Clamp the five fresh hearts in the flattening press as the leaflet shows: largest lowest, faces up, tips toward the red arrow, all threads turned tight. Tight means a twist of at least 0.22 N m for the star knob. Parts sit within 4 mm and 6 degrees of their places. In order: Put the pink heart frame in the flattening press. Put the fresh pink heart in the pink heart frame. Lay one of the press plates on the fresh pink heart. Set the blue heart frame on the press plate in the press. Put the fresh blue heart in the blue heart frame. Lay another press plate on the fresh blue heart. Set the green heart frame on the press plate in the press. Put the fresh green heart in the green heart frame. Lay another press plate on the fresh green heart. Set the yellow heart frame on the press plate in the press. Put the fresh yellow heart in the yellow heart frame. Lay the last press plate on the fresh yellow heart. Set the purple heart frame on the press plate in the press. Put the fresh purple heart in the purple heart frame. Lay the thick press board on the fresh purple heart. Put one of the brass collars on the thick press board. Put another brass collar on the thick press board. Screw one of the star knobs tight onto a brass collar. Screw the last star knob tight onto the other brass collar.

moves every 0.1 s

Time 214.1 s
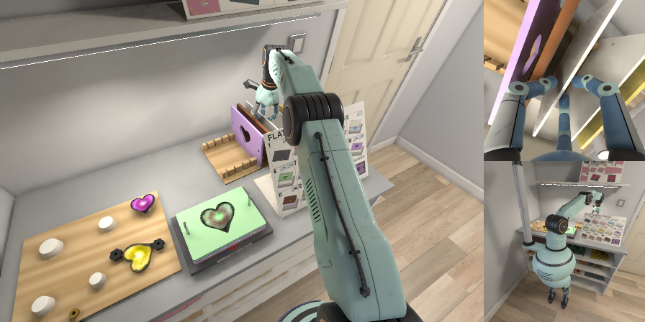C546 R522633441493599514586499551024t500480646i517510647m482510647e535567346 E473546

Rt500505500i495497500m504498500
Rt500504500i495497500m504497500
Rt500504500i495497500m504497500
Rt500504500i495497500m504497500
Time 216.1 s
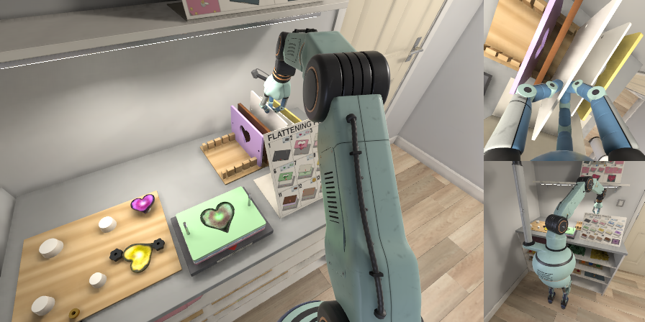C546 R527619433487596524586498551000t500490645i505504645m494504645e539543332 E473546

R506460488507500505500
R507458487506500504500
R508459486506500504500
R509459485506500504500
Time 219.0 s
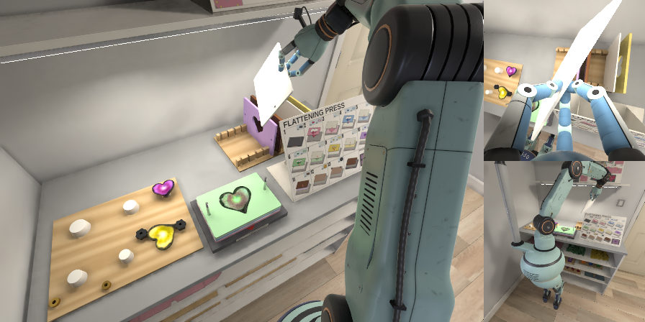C546 R533576421451580535587545519000t500490645i505504645m494504645e551524315 E473546

B485535500
B485536500
B485537500
B484538500
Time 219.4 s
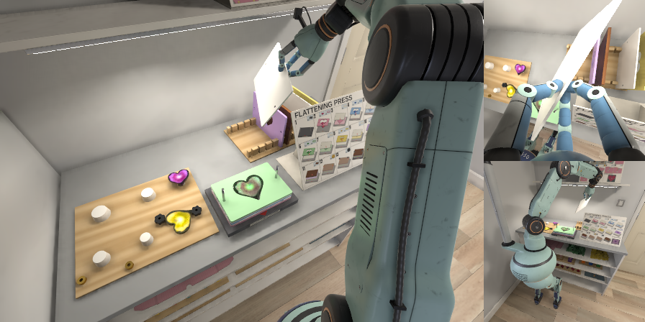C546 R533576421451580535587545519000t500490645i505504645m494504645e551524315 E473546

B484538500
B484537501
B485536501
B486535500
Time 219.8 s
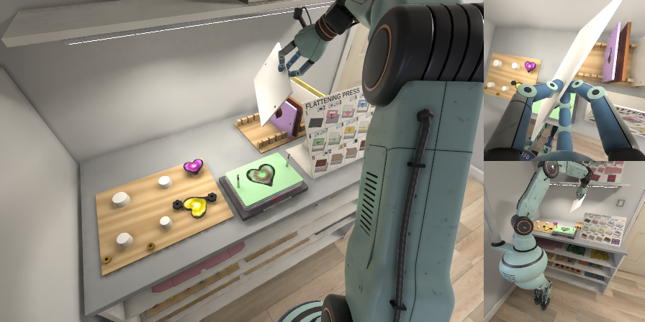C546 R533575421451580535587545519000t500490645i505504645m494504645e551524315 E473546

B486533500
B487531500
B488528500
B489525500
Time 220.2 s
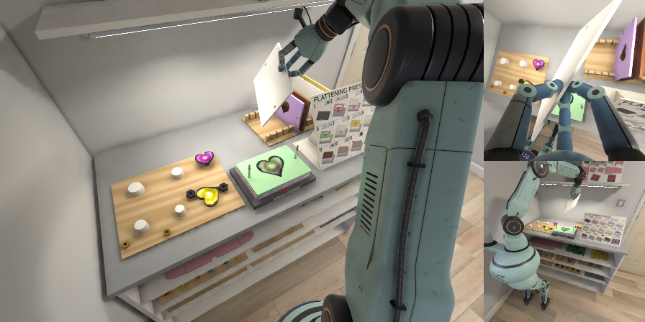C546 R533575421452580535587545519000t500490645i505504645m494504645e551524315 E473546

B490523500
B492520500
B494515500
B495511500
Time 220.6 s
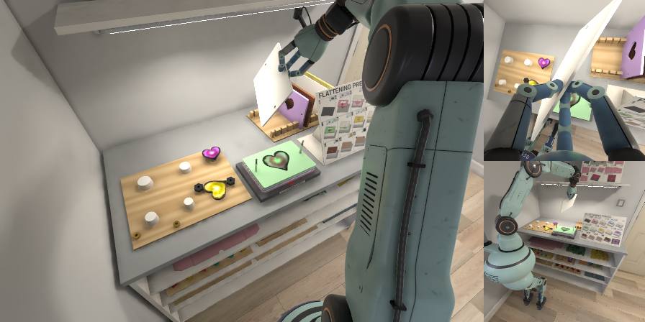C546 R534575421452580535587545519000t500490645i505504645m494504645e550524314 E473546

B497508500
hold
hold
hold
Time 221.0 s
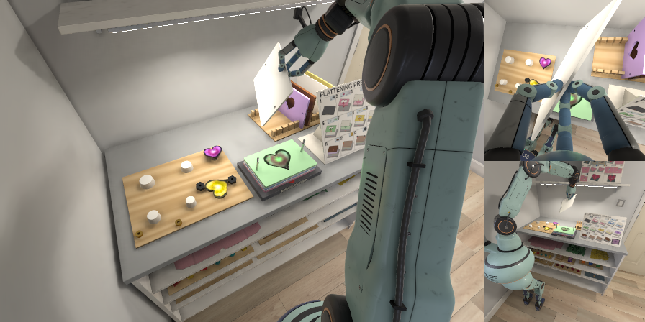C546 R533576421452580535587545519000t500490645i505504645m494504645e550524313 E473546

hold
hold
hold
hold
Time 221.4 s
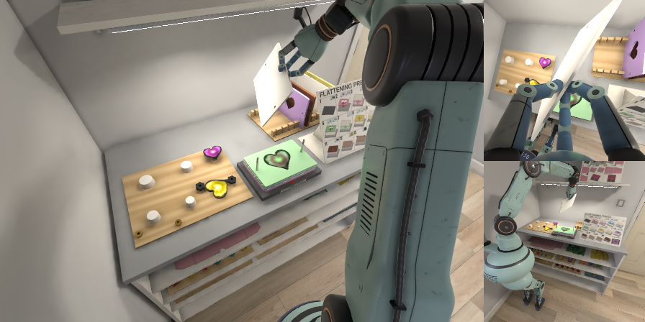C546 R533576421451580535587545519000t500490645i505504645m494504645e550524314 E473546

hold
R502508495500503505500
R504517490500507510500
R506524485500511515500
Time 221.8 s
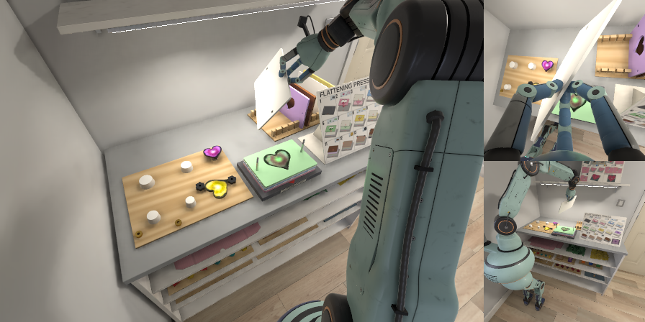C546 R534581419446575539584554512000t500490645i504504645m494504645e550522311 E473546

R508531481499513518500
R508535479500514520500
R508535479501515520500
R508536479503515520500
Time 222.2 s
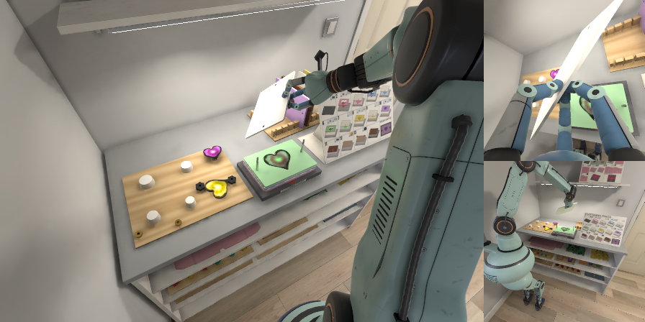C546 R537596410436556553565576496000t500489646i504505645m494504645e553519305 E473546

R507535479504515519500
R506534480505515518500
R506534480506515518500
R506535480508515518500
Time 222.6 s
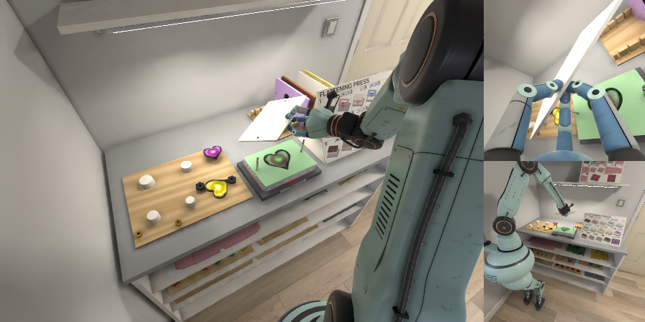C546 R540610401438533571539591491000t500489646i504505645m494505645e556520307 E473546

R506535481509516518500
R506534482510516517500
R505533482511516516500
R505534481512516515500
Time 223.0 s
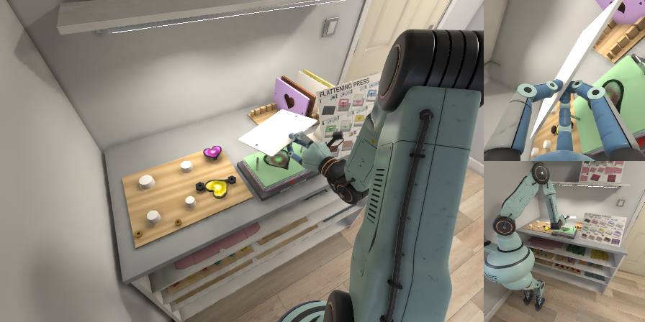C546 R543624393453507588514599499000t500489646i504505645m495505645e561532321 E473546

R504534482512515513500
R503532488509511509500
R501527494505506506500
R500516497
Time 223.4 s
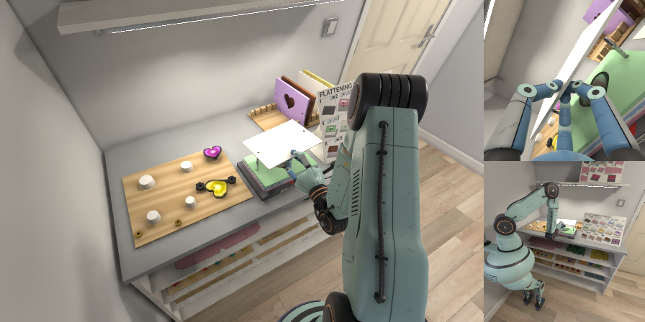C546 R545637389466494594503600508000t500489646i504505645m495505645e562553338 E473546

hold
R500500500501500500500
hold
R499501500501501501500
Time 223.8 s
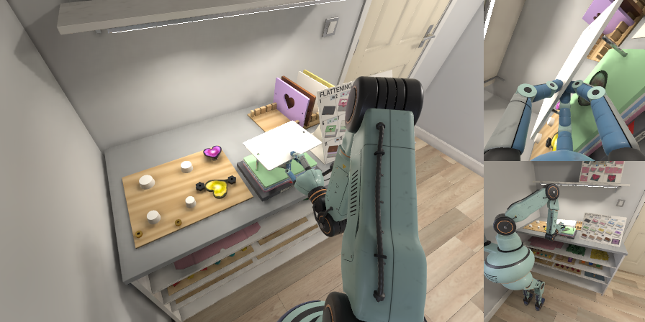C546 R545638389466493594503600509000t500489646i504505645m495505645e562556339 E473546

R498506499501503503500
R498512497500504504500
R498511497500504503500
R498507498500503502500
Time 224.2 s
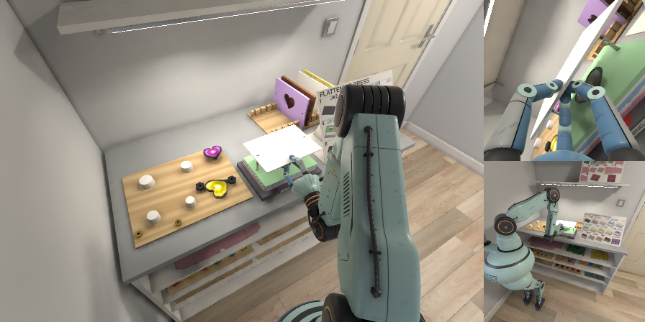C546 R544642388472492596499600508000t500489646i504505645m495505645e559561342 E473546

R499504499
R500504500
R500504500501500500500
R500505500
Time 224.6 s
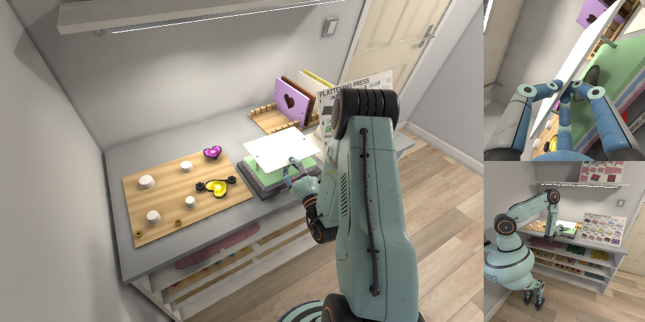C546 R544644388473491596499600509000t500489646i504505645m494504645e559563344 E473546

hold
hold
hold
hold
R499500501
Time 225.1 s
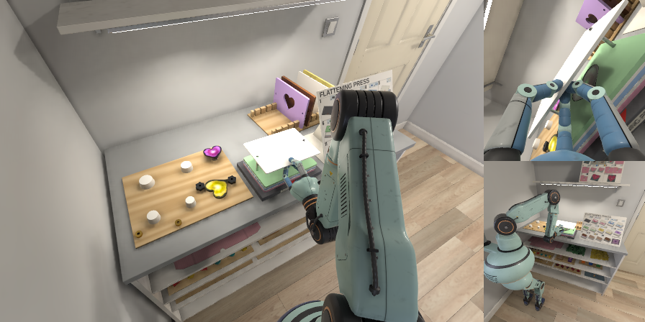C546 R544644388473491596499600509000t500489646i504505645m494504645e559564344 E473546

hold
R498500500
R499499499
R500499498
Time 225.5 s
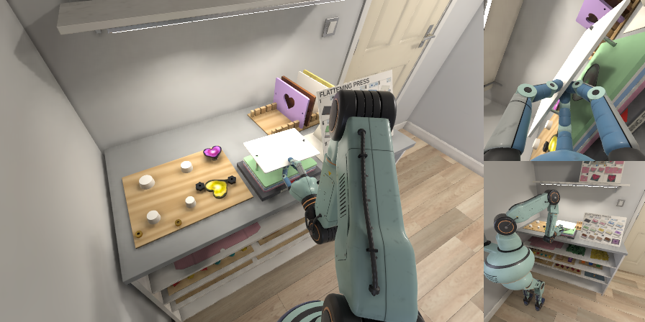C546 R543644388473491596499600509000t500489646i504505645m494504645e558564344 E473546

R501500498
R502500498
R502499499
R501499501
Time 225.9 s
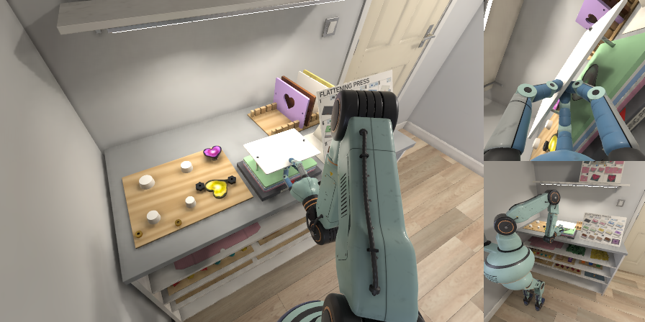C546 R544644387473491596499600509000t500489646i504505645m494505645e559564344 E473546

R500500502
R499500502
R498500501
R497499501
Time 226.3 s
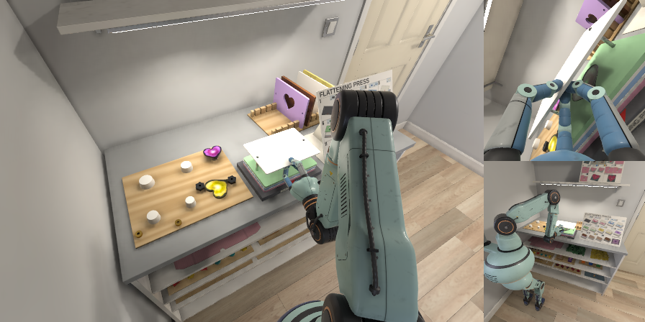C546 R544644388472491596499600509000t500489646i504505645m495504645e559564344 E473546

R498499500
R499500500
R500500500
hold
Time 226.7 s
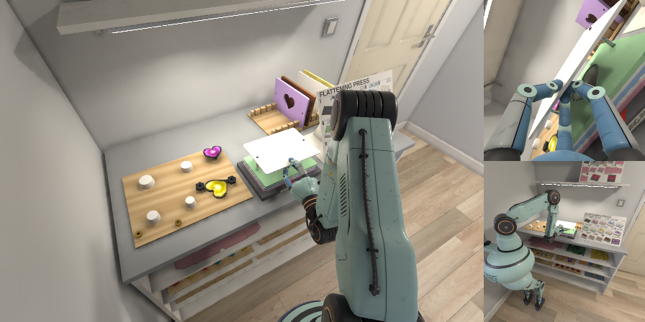C546 R544644388473491596499600509000t500489646i504505645m495504645e559565344 E473546

hold
R500504500497500497500
R500508500493500494500
R500511500491500493500
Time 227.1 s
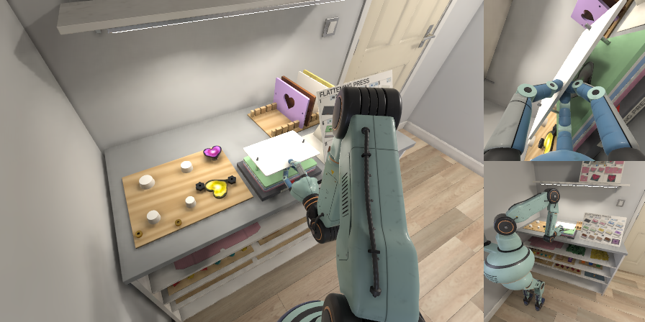C546 R544646388472498596503600504000t500489646i504505645m494504645e559562343 E473546

R500513501490500493500
R500512501493500495500
R500510501
R500506501498500499500
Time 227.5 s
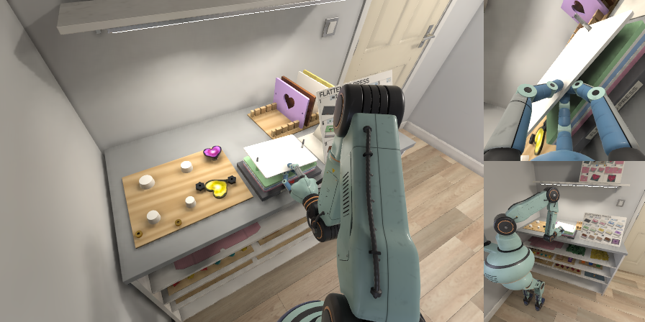C546 R544652388472509596510599494000t500490645i503505645m494504645e559561343 E473546

hold
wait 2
R499500501
R498500502
R498501501
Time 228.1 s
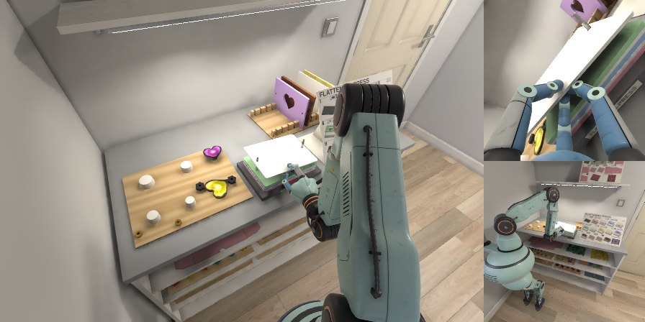C546 R544652388472509596511599493000t500490645i503506645m494504645e558560343 E473546

R498501500500500500500
hold
R499500499
R500500499
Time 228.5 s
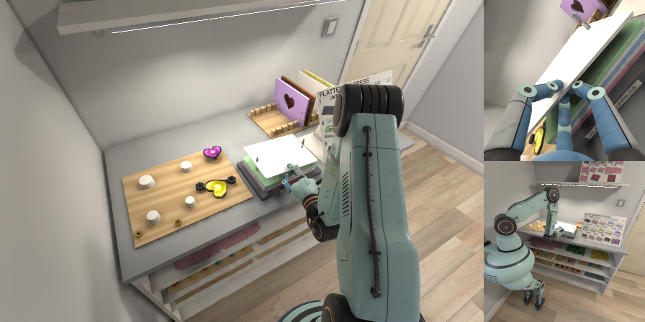C546 R544652388472509596510599494000t500490645i504506645m494504645e558561343 E473546

R501500500
R501500501
R500500502
R499501502
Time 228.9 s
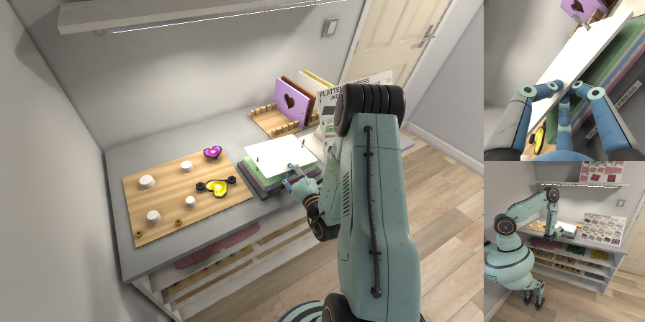C546 R544652388472509596510599494000t500490645i503505645m494504645e559560343 E473546

R498501502
R499500501
hold
hold
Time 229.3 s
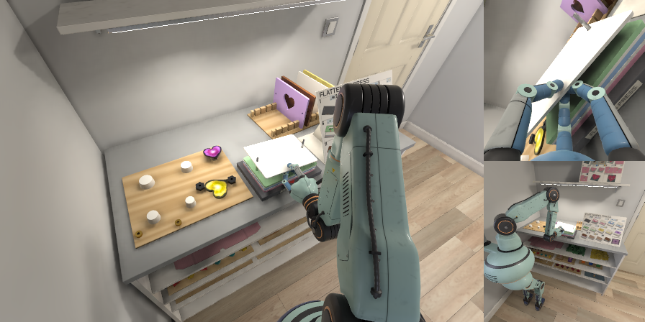C546 R544652388472509596510599493000t500490645i503506645m494504645e559560343 E473546

R499501502
R498501502
hold
R497500500
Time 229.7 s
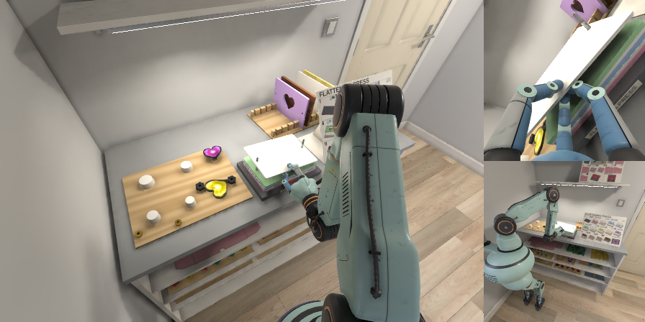C546 R544652388472509596510599494000t500490645i504506645m494504645e558561343 E473546

R498500499
R499501499
R501501499
R501500500
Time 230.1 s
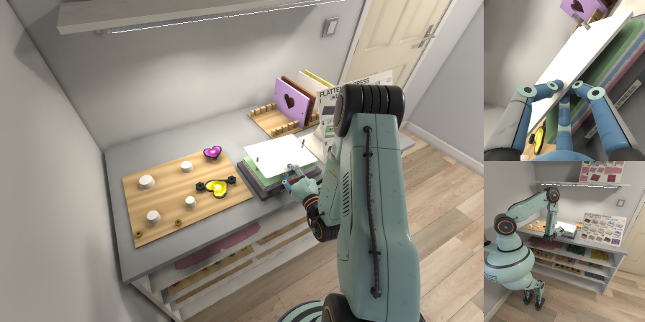C546 R544652388472509596510599493000t500490645i504505645m494504645e559561343 E473546

R501500501
R500499503
R499499502
R497499502
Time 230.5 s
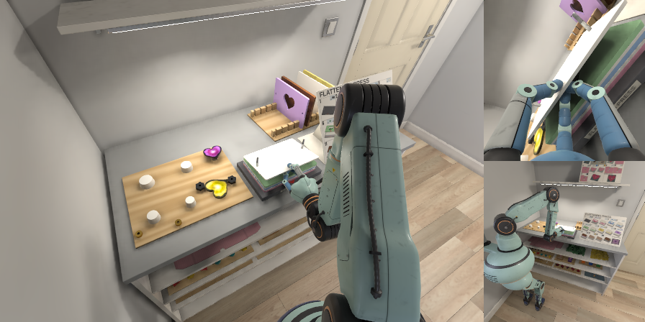C546 R544652388472510596511599493000t500489646i504505645m494504645e559560343 E473546

R498500501
R499500500
hold
hold
R500499499t500519488i478485481m522486482
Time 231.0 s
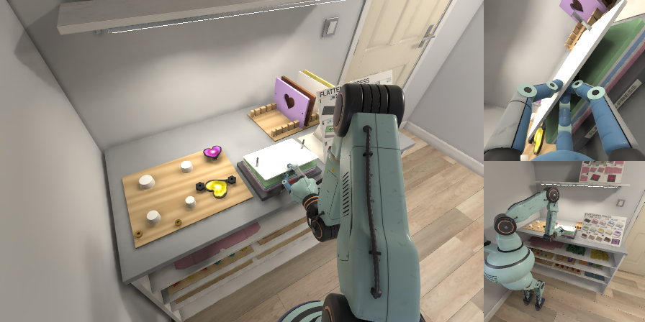C546 R544652388472510596511599493000t500489646i504505645m494504645e559560342 E473546

R501499498t500507497i492494495m508495495
R502500496t500499500i501500500m499500500
R502502493t500497500i503502500m498502500
R503503490t500496499i504502499m496502499
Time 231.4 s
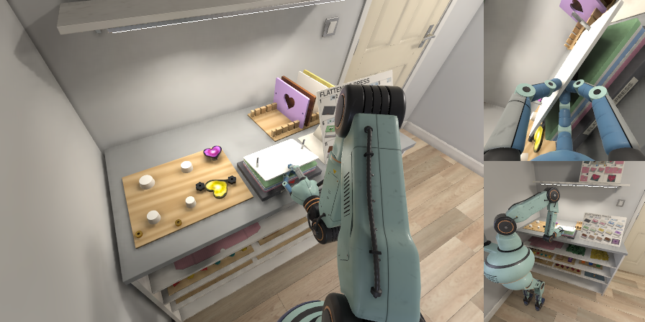C546 R545653386472510596511599493006t500487646i507507646m492506645e560561342 E473546

R505502488t500489499i511505500m491505500
R506502487t500491500i513505500m489505501
R505500487500500499500t500495501i512504501m489505502
R505492490499498497500i506502501m491503501
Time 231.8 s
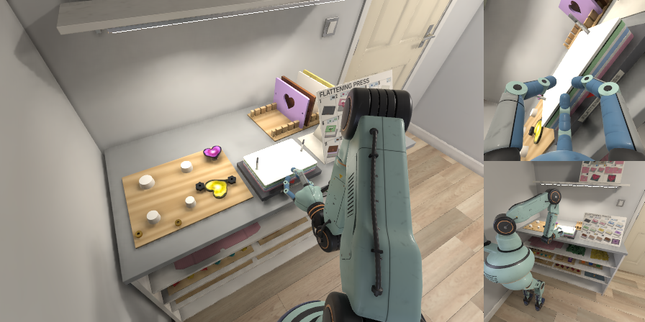C546 R547653380472510596512599493028t500478646i519511646m481512646e563563343 E473546

R506481496498495494500i502500501m496501501
R504467510497491489500m500499500
R501456524496487485500i499499500m502499500
R500450530495486482500
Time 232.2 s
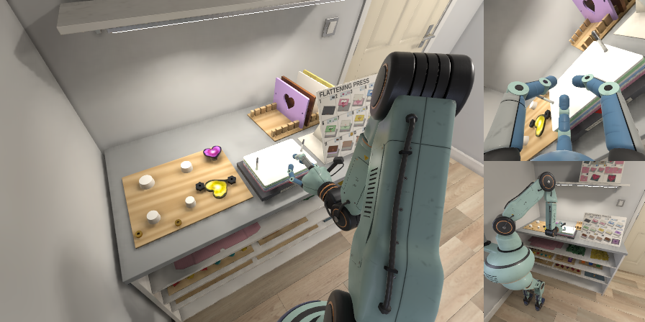C546 R547637386461521590531595492029t500478647i519511647m480512647e565542329 E473546

R500449531495486481500m502499500
R500449530495485481500
R500448531495485480500
R500449531495486481500
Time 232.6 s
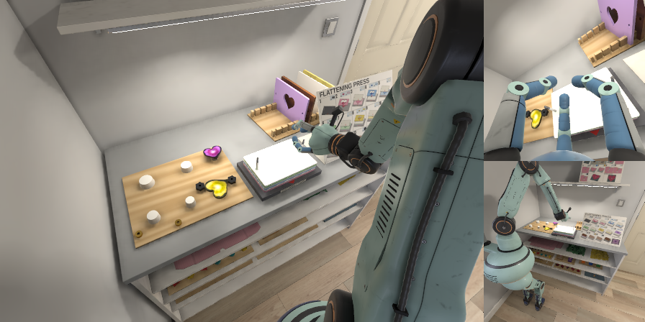C546 R547615400451540577559581496027t500478647i519511647m481511647e557521308 E473546

R499452530495487482500
R499456528495487483500
R500457526496488484500
R499457526496488484500
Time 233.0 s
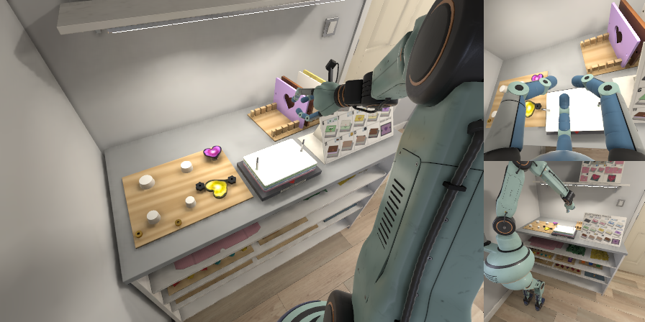C546 R547596412450557564577563504027t500478647i519511647m481511647e553516300 E473546

R498460525496489485500
R499469520497491488500
R499478513498494492500
R500488507499497496500
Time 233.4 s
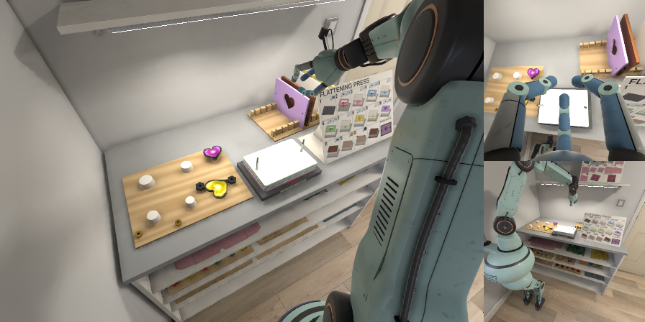C546 R547584419452568556585551511027t500478647i519511647m481511647e552518303 E473546

hold
hold
hold
B500499500
B501497500
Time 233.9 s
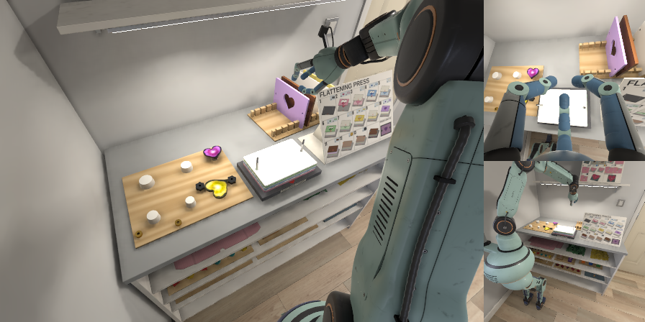C546 R547583419453568556586550512027t500478647i519511647m481511647e552518304 E473546

B503493500
B504489500
B505485500
B506482501
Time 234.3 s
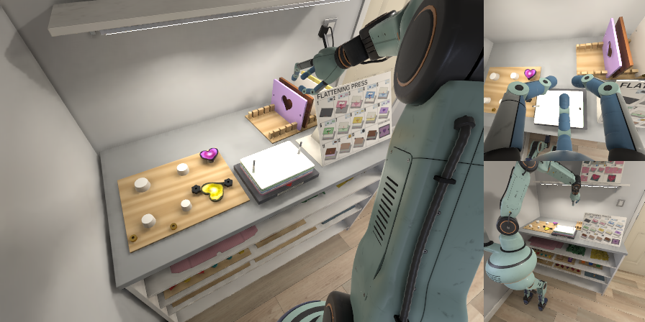C546 R547583419453568556586550512027t500478647i519511647m481511647e553518304 E473546

B507478501
B509475500
B510473500
B510471501
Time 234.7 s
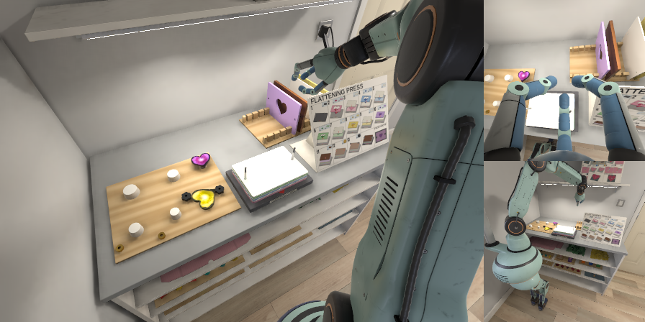C546 R547584419453568556586550512027t500478647i519511647m481511647e551518303 E473546

B511468501
B512466500
B512465500
B512464501
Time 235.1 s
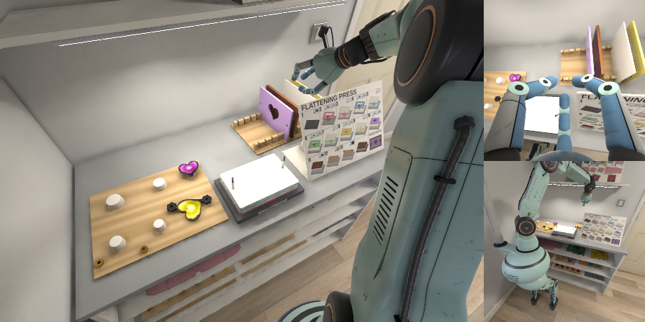C546 R547584419453568556586550512027t500478647i519511647m481511647e551518302 E473546

B513463501
B513462501
B513462501
B513462501
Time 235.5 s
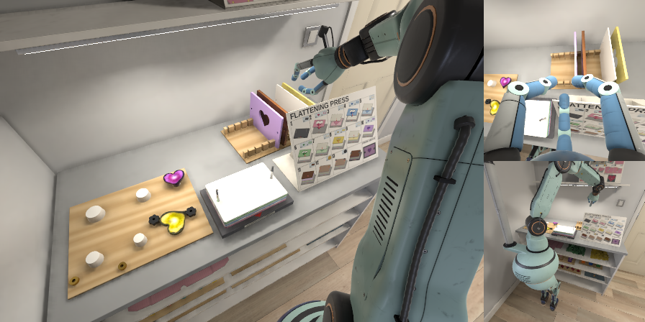C546 R547584419453568556586550512027t500478647i519511647m481511647e551518302 E473546

B513463500
B513464500
B512465501
B511467501
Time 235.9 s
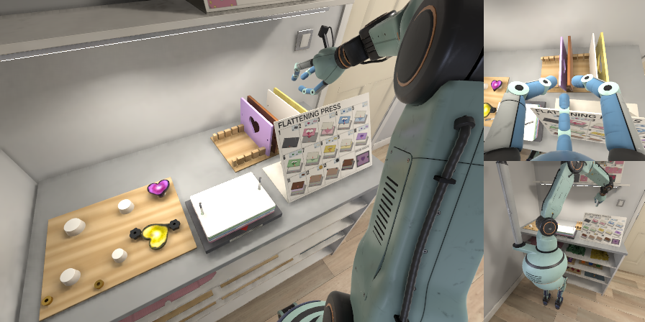C546 R547584419453568556586550512027t500478647i519511647m481511647e551518302 E473546

B511469501
B510472500
B509475500
B508477501
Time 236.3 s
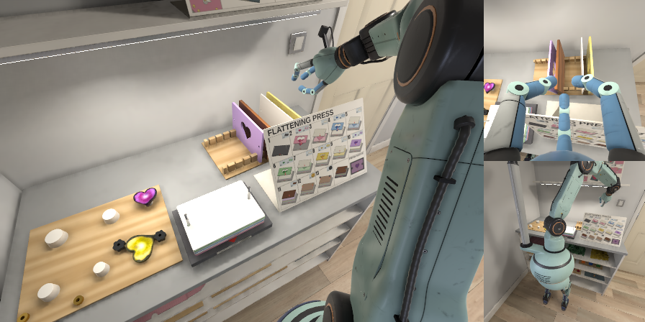C546 R547584419452568556586550512027t500478647i519511647m481511647e551518303 E473546

B507480501
B506483500
B504487500
B503491500
